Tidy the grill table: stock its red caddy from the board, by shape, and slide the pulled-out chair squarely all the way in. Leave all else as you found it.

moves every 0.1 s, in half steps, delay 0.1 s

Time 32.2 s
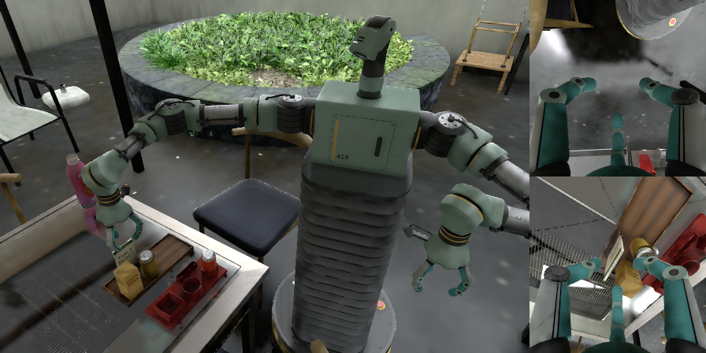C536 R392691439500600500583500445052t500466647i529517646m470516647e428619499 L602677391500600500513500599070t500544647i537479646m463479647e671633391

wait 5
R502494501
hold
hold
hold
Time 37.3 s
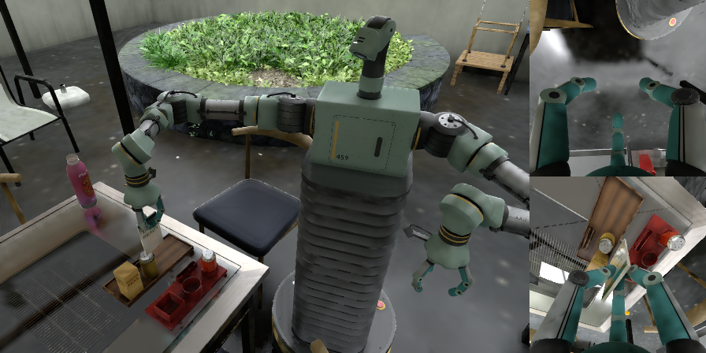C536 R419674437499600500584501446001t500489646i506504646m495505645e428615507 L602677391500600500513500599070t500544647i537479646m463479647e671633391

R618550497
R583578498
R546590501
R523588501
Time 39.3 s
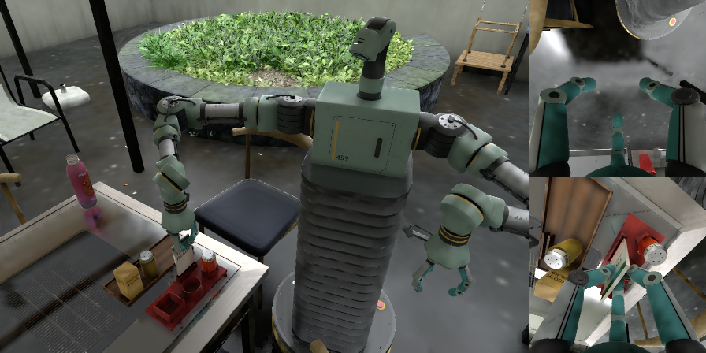C536 R438695436498600500584502445001t500489647i506504645m495504645e428620504 L602677391500600500513500599070t500544647i537479646m463479647e670633391

R502514501
R501514502
R501514502
R501514502
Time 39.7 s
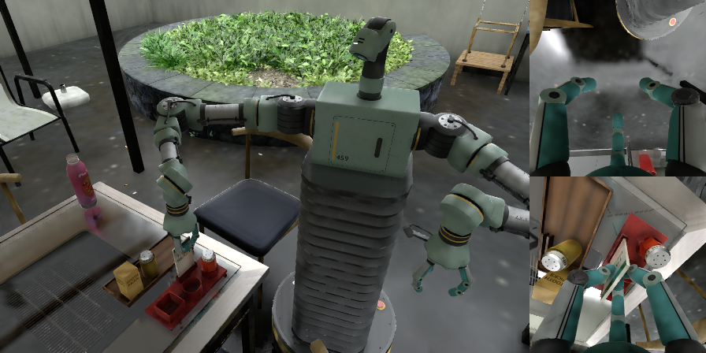C536 R438697436497600500583503445001t500488647i506504645m494504645e428620503 L602677390500600500513500599070t500544647i537479646m463479647e670633391

R502514501t501519490m509485491
R502514501
R502514501
R502514501t501519489i490486491
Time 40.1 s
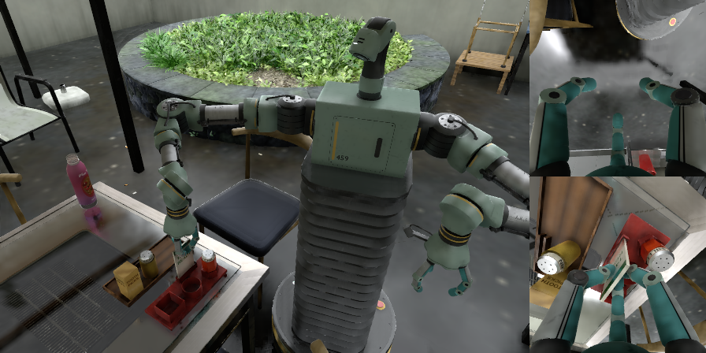C536 R438700436497600500583503445001t500488647i506503645m494503645e428621503 L602677391500600500513500599070t500544647i537479646m463479647e670633391

R502512501
R502508501
hold
R502496501t501519489m508485491
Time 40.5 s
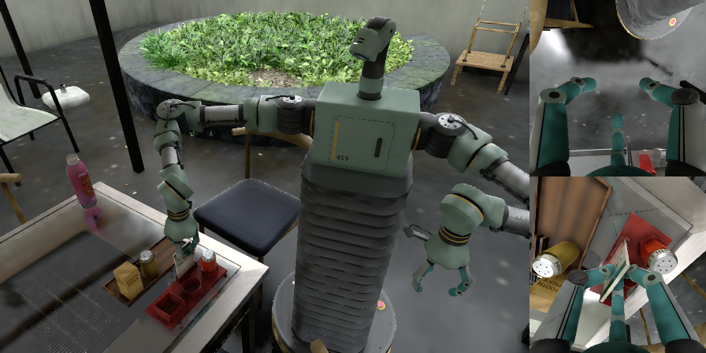C536 R438702436497600500583503445001t500488647i506503646m494503645e428621502 L602677391500600500513500599070t500544647i537479646m463479647e670633391

R501496502
hold
hold
hold
hold
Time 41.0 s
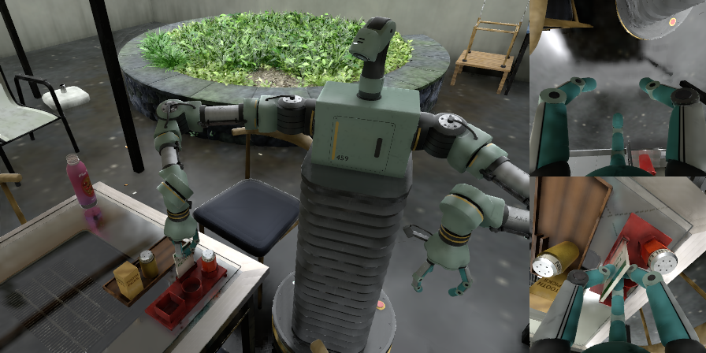C536 R438702436497600500583503445001t500488647i506503646m494503645e428621502 L602677391500600500513500599070t500544647i537479646m463479647e670633391

R503494503t501516491i491491493m508490493
R503490503t500506497i497496498m502495498
R503486503t500499500i501500500m499500500
R502482501t500498500i502501500m498501500
R502472501t500497500i503501500m497501500
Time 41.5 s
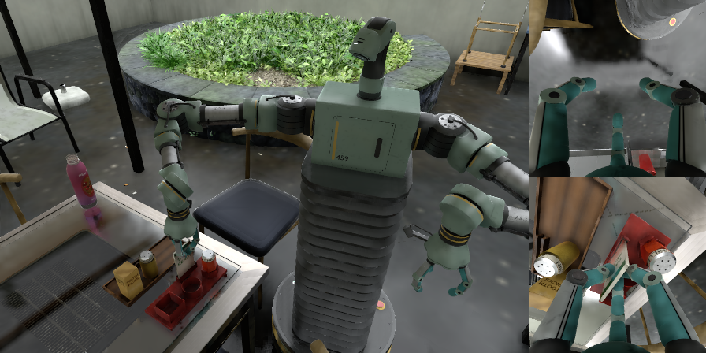C536 R438701436497600500583503445004t500486647i507504646m493504645e428621502 L602677390500600500513500599070t500544647i537479646m463479647e670633391

R501458502t500497500i504502500m496502500
R494438502500496500500t500490499i511506500m489506501
R486426502500492500500t500483499i518510500m482510501
R463434503500480500500t500479499i522513500m478513501
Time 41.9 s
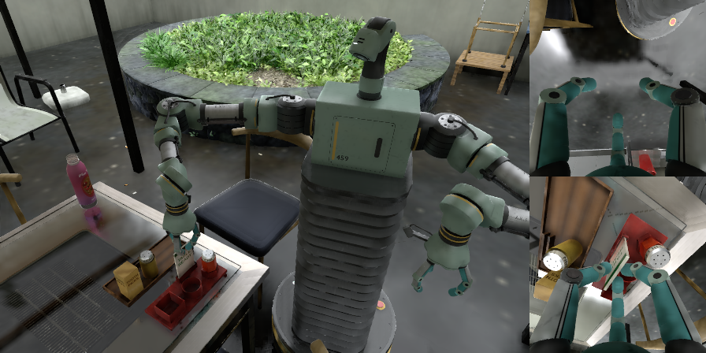C536 R437694436497600500584503446027t500475647i517510646m483510646e428619504 L602677390500600500513500599070t500544647i537479646m463479647e670633391

R440450504501470498500i517510501
R422470505501460498500m490506500
R410484507501456498500t500498500
R406492508501452498500
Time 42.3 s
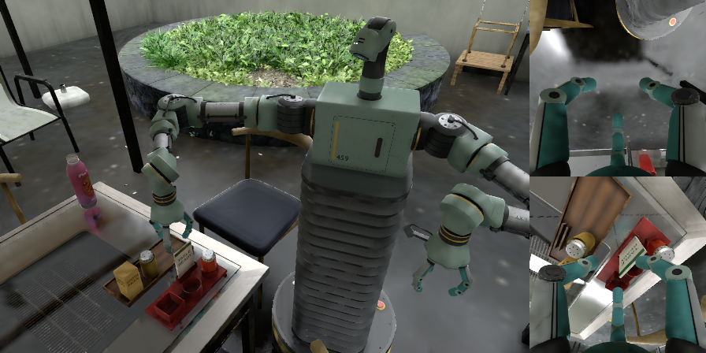C536 R427688437498600500592502461062t500461646i534519647m467519646e428618506 L602677391500600500513500599070t500544647i537479646m463479647e670633391

R406496508499452498500
R408504507499452498500
R416514505499456498500
R437534505499466498500
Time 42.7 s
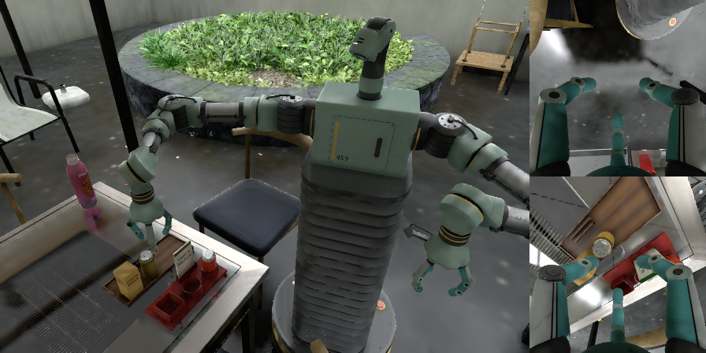C536 R415688437500600500598500481063t500460646i534520647m466520646e428619507 L602677391500600500513500599070t500544647i537479646m463479647e670633391

R459550502500478500500
R480554502
R492546502
R499530502
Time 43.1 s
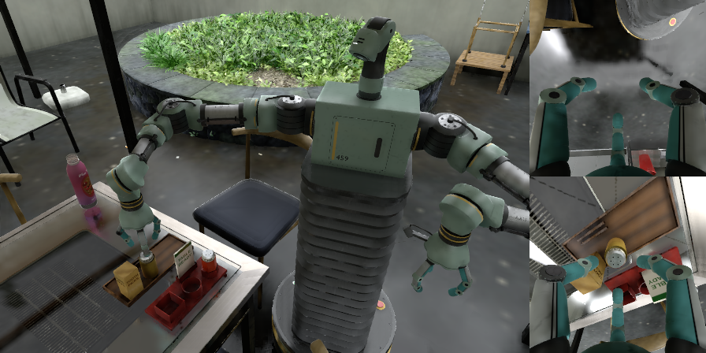C536 R408696438500600500600500494063t500460646i534520647m466520646e428621504 L602677390500600500513500599070t500544647i537479646m463479647e670633391

R501516502
R502506501
hold
hold
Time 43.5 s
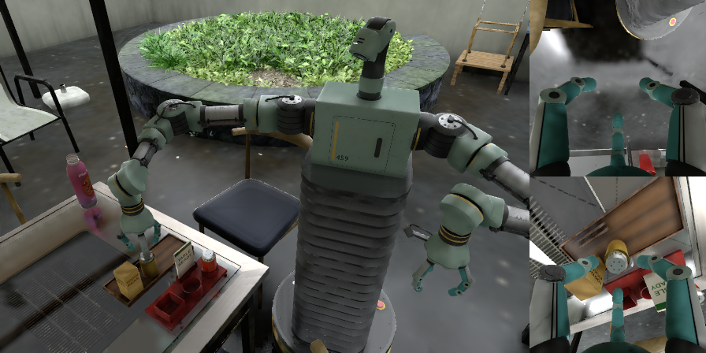C536 R408699438500600500600500494063t500460646i534520647m466520646e428622503 L602677391500600500513500599070t500544647i537479646m463479647e671633391

hold
hold
R501512502
R499530502
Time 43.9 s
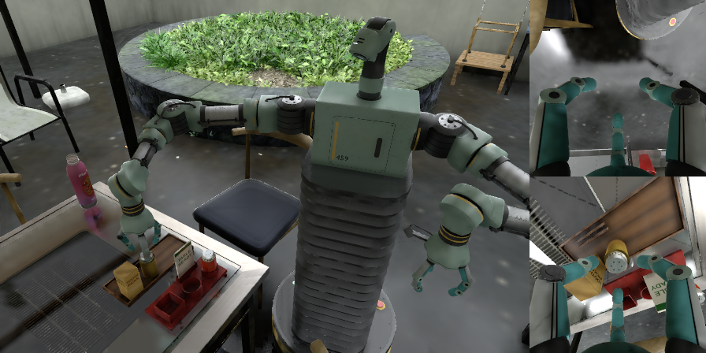C536 R408699438500600500600500494063t500460646i534520647m466520646e428622503 L602677391500600500513500599070t500544647i537479646m463479647e670633391

R499552504
R499564502e501514475
R501562502
R501552502
